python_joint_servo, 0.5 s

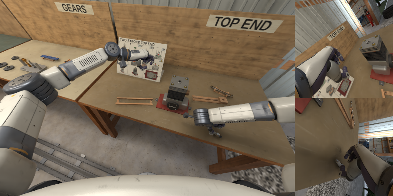R joints 86 53 -131 118 44 -99 109, 378 -393 31, -39 -43 -82, 75 -67 -1, 14, tips 17 27 106, 17 67 107, 7 43 74, -10 40 66, -21 39 60. L joints 80 30 -80 74 122 -35 -47, 671 -10 267, 19 -47 -86, -31 81 -50, 10, tips 18 -29 106, 18 -65 108, 6 -44 74, -10 -40 66, -21 -39 59. Torso joints 766. Base. Head 0 50. Camera 126 0 632, 64 0 -77, 0 -100 0
right.servo_j([1.503, 0.924, -2.290, 2.056, 0.765, -1.725, 1.909])
right.gripper.move(0.014)
right.move_thumb(0.017, 0.027, 0.106)
right.move_index(0.017, 0.067, 0.107)
right.move_middle(0.007, 0.043, 0.074)
right.move_ring(-0.010, 0.040, 0.066)
right.move_little(-0.021, 0.039, 0.060)
left.servo_j([1.388, 0.519, -1.393, 1.299, 2.136, -0.609, -0.826])
left.gripper.move(0.010)
left.move_thumb(0.018, -0.029, 0.106)
left.move_index(0.018, -0.065, 0.108)
left.move_middle(0.006, -0.044, 0.074)
left.move_ring(-0.010, -0.040, 0.066)
left.move_little(-0.021, -0.039, 0.059)
torso.move(0.766)
base.move(0.000, 0.000, 0.000)
head.move(-0.001, 0.879)

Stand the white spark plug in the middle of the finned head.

right.servo_j([1.421, 0.926, -2.272, 2.010, 0.710, -1.696, 1.920])
left.servo_j([1.390, 0.519, -1.394, 1.299, 2.136, -0.609, -0.825])
head.move(-0.002, 0.879)
